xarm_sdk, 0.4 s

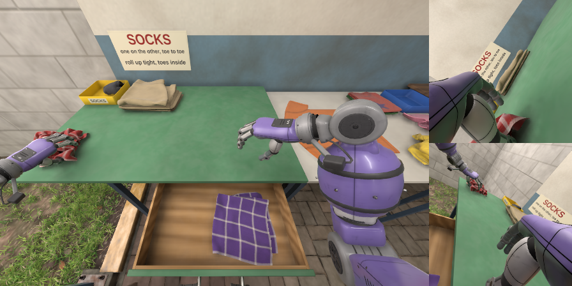R 433 -108 963, 14 22 -97, 48 83 26, 51, tips 15 14 125, 21 80 125, 4 80 126, -13 81 122. L 518 563 855, 66 11 -75, -68 50 -53, 56, tips 15 -11 125, 21 -82 126, 4 -82 126, -13 -83 122. Base. Head 0 48. Camera 174 0 1284, 67 0 -74, 0 -100 0
right.set_servo_cartesian([433.0, -107.7, 963.3, 164.8, 0.2, 149.8])
right.set_gripper_position(454)
right.move_thumb(14.8, 13.7, 124.5)
right.move_index(20.9, 80.0, 125.4)
right.move_middle(3.8, 80.0, 125.6)
right.move_ring(-12.9, 80.5, 121.9)
left.set_servo_cartesian([518.2, 562.8, 854.5, -144.7, 23.9, -110.2])
left.set_gripper_position(497)
left.move_thumb(15.4, -10.8, 125.1)
left.move_index(21.1, -81.9, 125.5)
left.move_middle(3.7, -82.0, 125.6)
left.move_ring(-13.0, -83.1, 121.6)
base.move(0.0, 0.0, 0.0)
head.move(0.0, 48.0)

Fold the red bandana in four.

right.set_servo_cartesian([432.8, -107.7, 963.1, 164.8, 0.2, 149.8])
right.set_gripper_position(458)
right.move_thumb(15.0, 14.1, 124.5)
right.move_index(20.9, 79.5, 125.5)
right.move_middle(3.8, 79.7, 125.6)
right.move_ring(-12.9, 80.7, 122.0)
left.set_servo_cartesian([517.4, 555.1, 854.4, -144.6, 23.8, -110.2])
left.set_gripper_position(494)
left.move_thumb(15.4, -11.8, 124.1)
left.move_index(21.0, -81.4, 125.6)
left.move_middle(3.8, -81.7, 125.6)
left.move_ring(-12.9, -82.8, 121.6)
head.move(0.0, 47.8)
